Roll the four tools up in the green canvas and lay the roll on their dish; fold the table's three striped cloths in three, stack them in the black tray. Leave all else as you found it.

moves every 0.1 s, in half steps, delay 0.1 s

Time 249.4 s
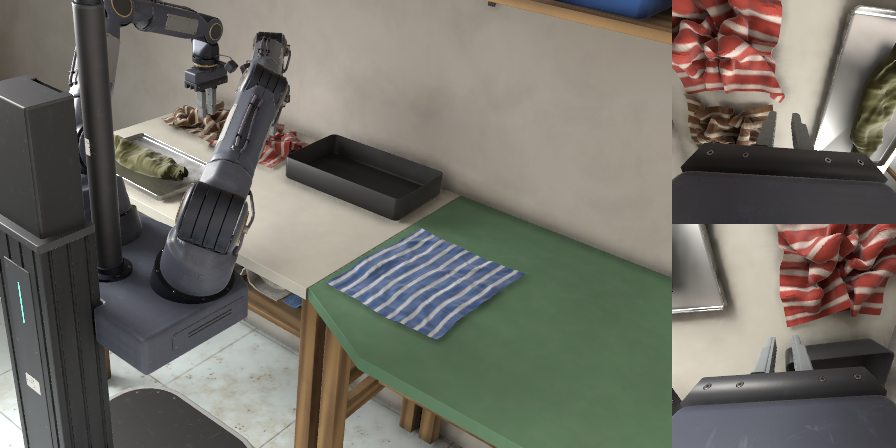C529 R471706733500600500563500577022e472647654 L428706761500600500437500422021e382622702

R501506497 L500504500500486500500
R502510499500498500500 L501508502500480500500
R502512499502498499500 L503510501500474500500
R502514499502498499500 L503512501498468501500
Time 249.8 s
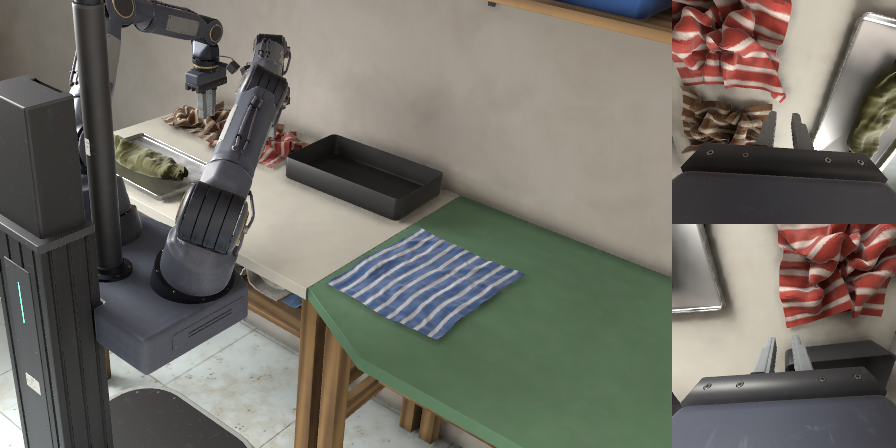C529 R471707733500600500563500578022e472647654 L428707762500600500446500416021e383622702

R504514499502498499500 L503512501498466501500
R502516499 L501514502500466500500
R502516499502498499500 L501514502500466500500
R502516499502496499500 L501514502500466500500
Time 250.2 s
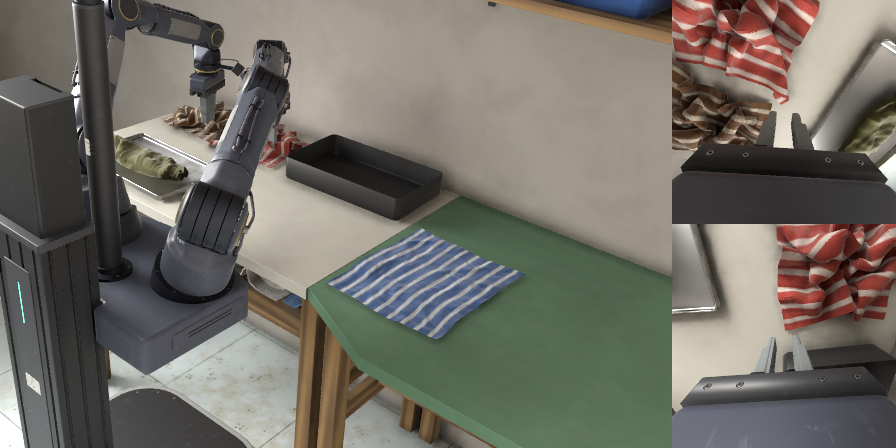C529 R471711734500600501562499579022e473648654 L429711763500600499469499405021e385623703

R504516500 L501514504500466500500
R503516501500498500500 L501514504498464501500
R502516499500498500500 L501514502498464501500
R502516499502498499500 L503514501500466500500
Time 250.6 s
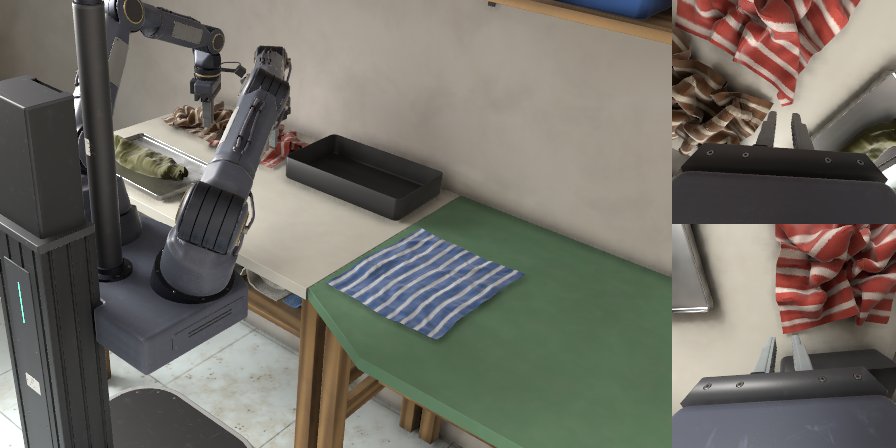C529 R472715735501600501560499580022e473649655 L429714764500600498494498400021e387625705

R502516499502498499500 L503514501500466500500
R502514499502498499500 L501514502499466498500
R502514499502496499500 L501514504497466499500
R502514499 L501512502498468501500
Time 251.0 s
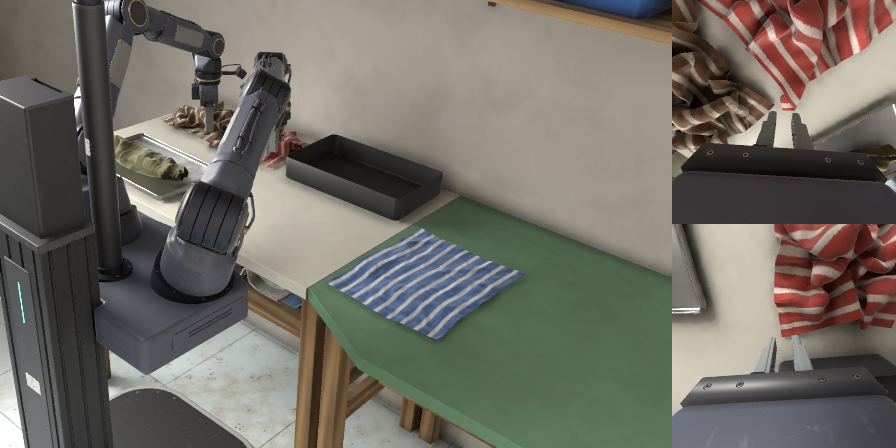C529 R472719735501600502559497581022e474650655 L429717765501600498519497402021e389626705

R502514499 L503510501500472500500
R502512499499498498500 L500508500500476500500
R502508499 L500506500500482500500
L502504499500486500500
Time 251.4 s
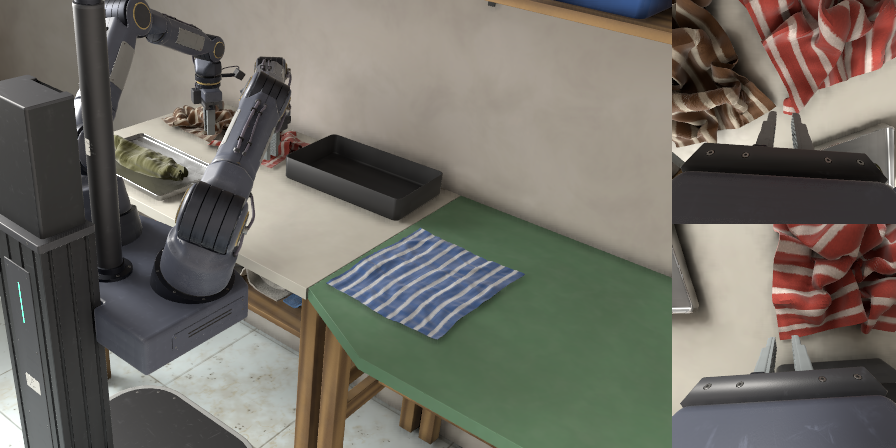C529 R473722735502600502557497582022e474651656 L429720766502600497538497408021e391628706

R501502497 L502502499500490500500
hold
L499498498500498500500
hold
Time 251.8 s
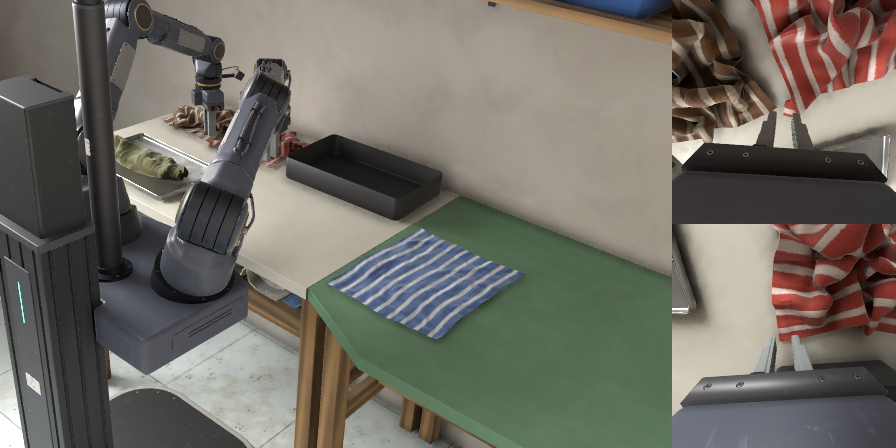C529 R473722736502600502557497582022e474652656 L429721766502600497544496410021e392628707

hold
R499504498503500501500 L499508498
R499508496 L499518498
R499512496 L499524498
R501512497 L499522498
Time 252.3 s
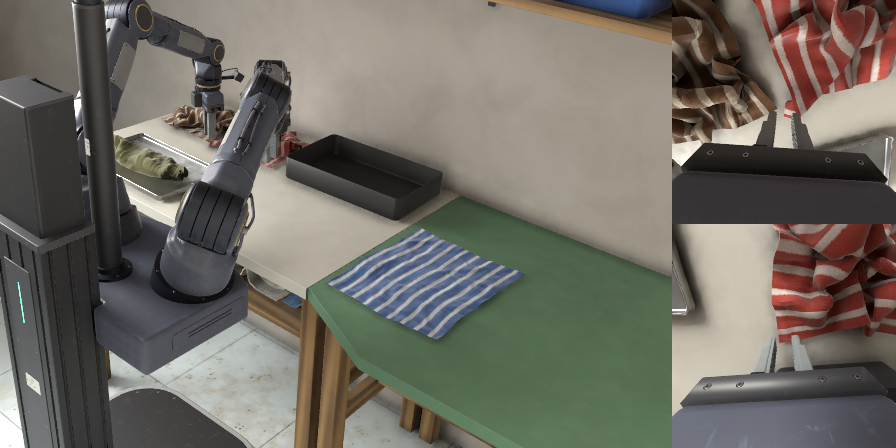C529 R472723736502600503557496582022e474652656 L429723766502600497544496410021e392629707

R501512497 L501518497
R501510497 L500512496
R499508496 L501506493
R500508496 L503502492
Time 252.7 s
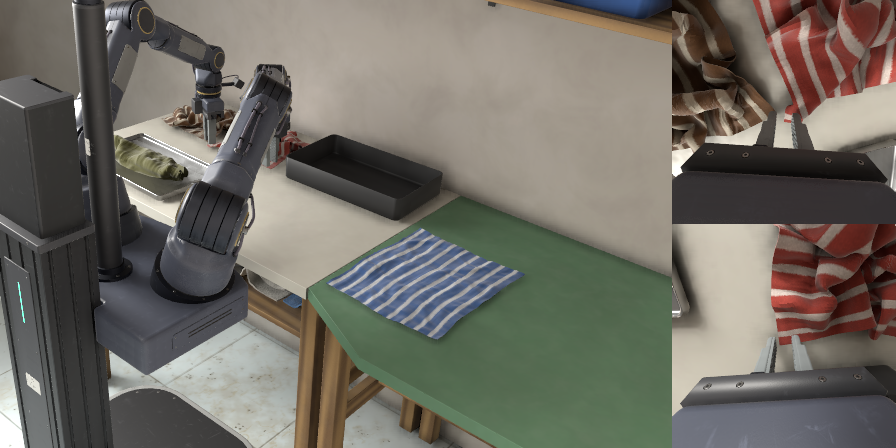C529 R472726736502600503557496582022e474653656 L429727766502600497544496410021e393631708

R501506497 L505500491
R501504497 L505500491
hold
hold
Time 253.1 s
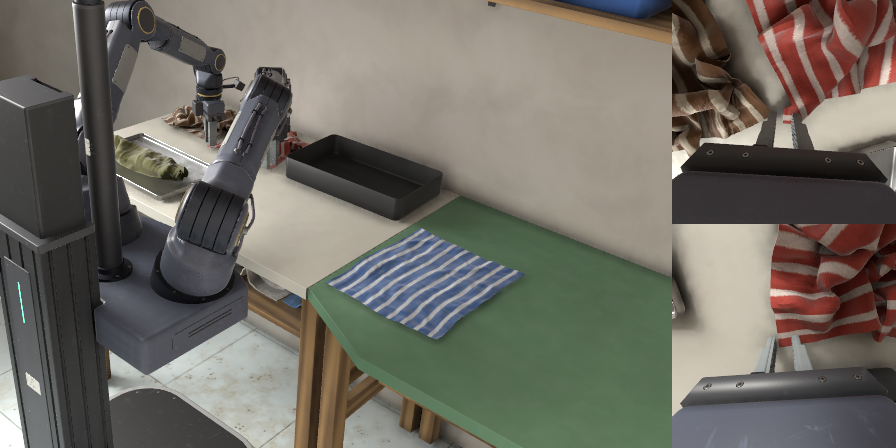C529 R473728736502600503557496582022e474653656 L430728765502600497544496410021e393630708

hold
R499500498 L499500498
R499504496 L500504500501500502500
R499506496499500498500 L502506499
R501504497 L501504497
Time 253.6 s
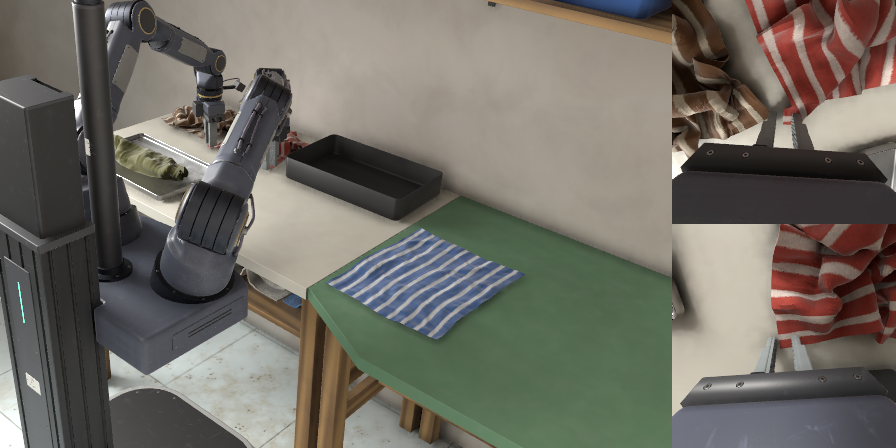C529 R472728735502600503557496582022e474654657 L430728765501600497544497410021e393631708

R501506497 L500504496
hold
R501506497
hold
R501506497500500500495 L501504497500500500496
hold
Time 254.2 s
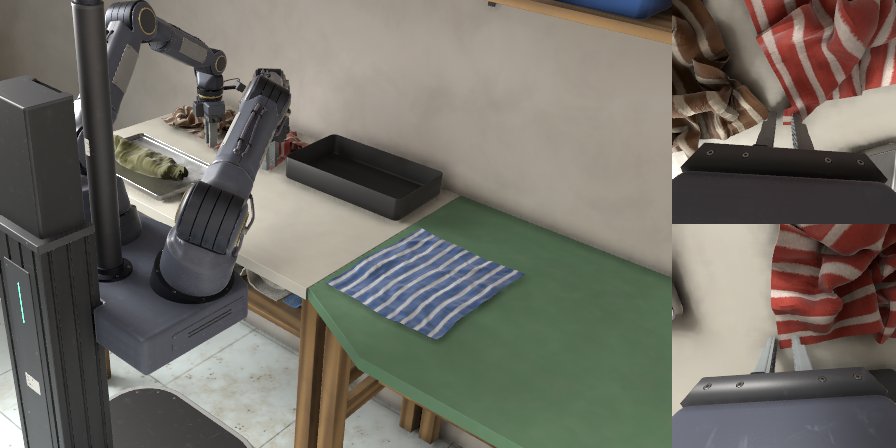C529 R472729736503600503557496582022e474654657 L430729765501600497544497410021e394631708

R501504497
hold
hold
hold
R500506496498500501496 L499502496500500500496
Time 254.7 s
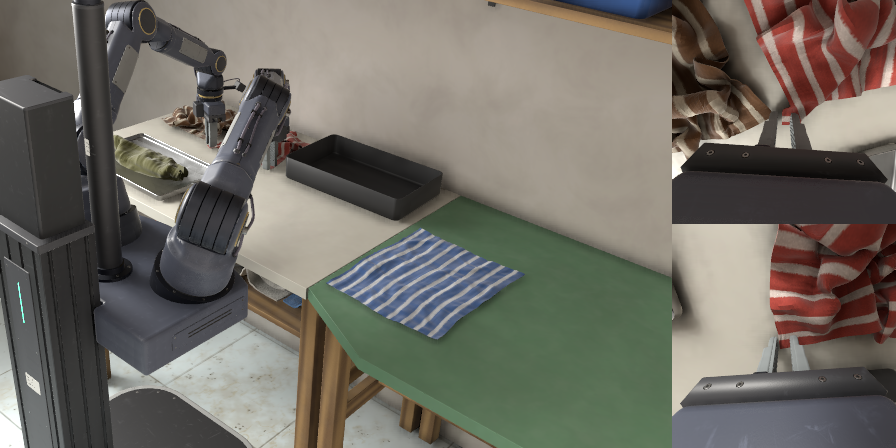C529 R472728736503600504557496582017e474654657 L430729765501600497544497410017e394631708

hold
R500504496
L499504496
R500504496500500500493 L499504496498500501487
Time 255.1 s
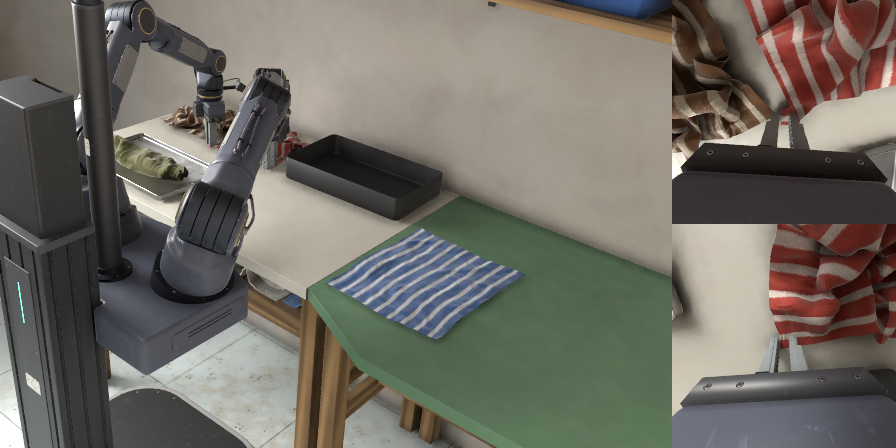C529 R472728736502600503557496582014e474654657 L430729765502600497544497410014e393631708

R500504496500500500493
L501504497501500502500
hold
hold
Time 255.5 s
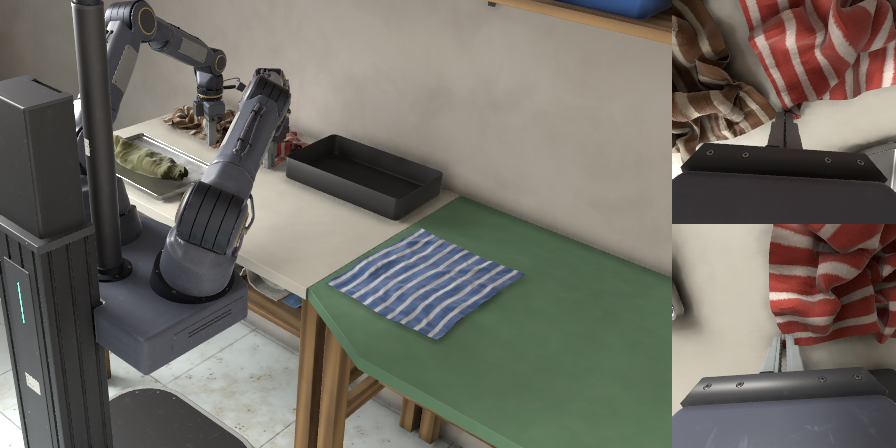C529 R472728736502600503557496582007e474654657 L430728765501600498544497410001e393631708

L499504496
hold
hold
L499502498
hold
L499504496
hold
hold
hold
R501504497
hold
hold
hold
hold
hold
hold
hold
hold
R501506497
hold
R501504497
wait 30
L499504498498500501500
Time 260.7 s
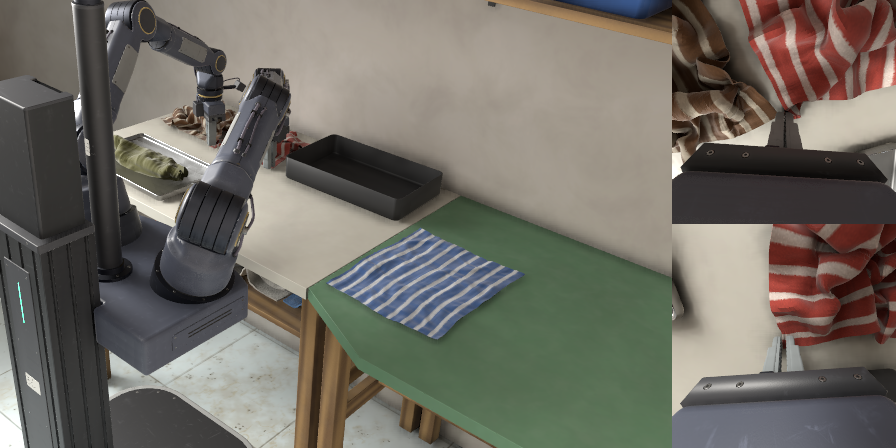C529 R472728736503600503557496582007e474654657 L430728765501600498544497410001e393630708

R501504497499498503500
L499504496498500501500
R501502497 L499502496
R501500497
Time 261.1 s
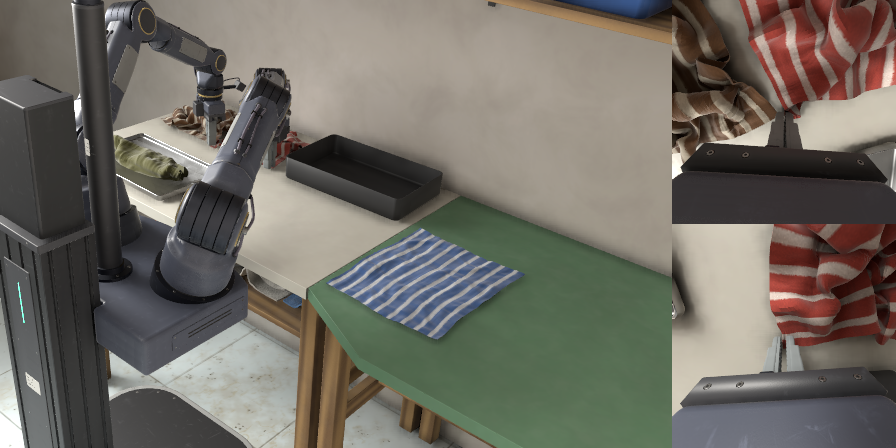C529 R472728736502600503557497582006e474654657 L430728765501600497544496410001e393631708

R501498497 L499498498
R501496497 L499494496
R501492497 L501492497
R500486496 L501486497
R500482496502500499495 L501482497
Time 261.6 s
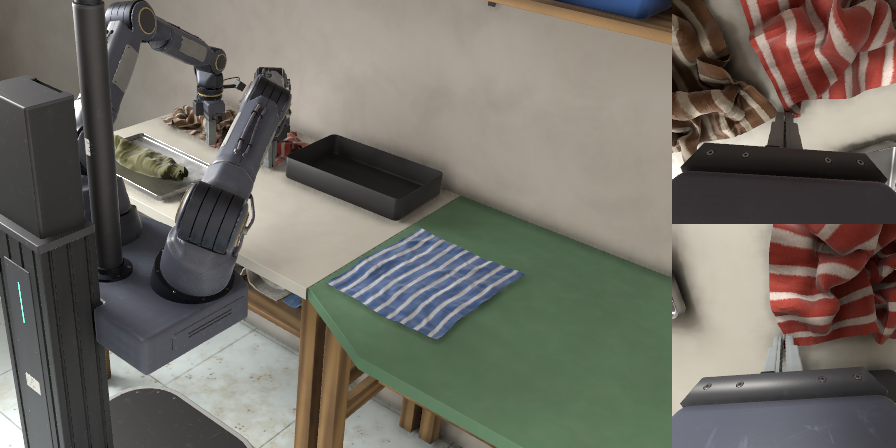C529 R472728736501600502557497582004e474654657 L430727765501600496544496410001e393631708

R499480498 L499478498
R499478498 L499478498
R501478497 L501478497
R501480497 L501480497
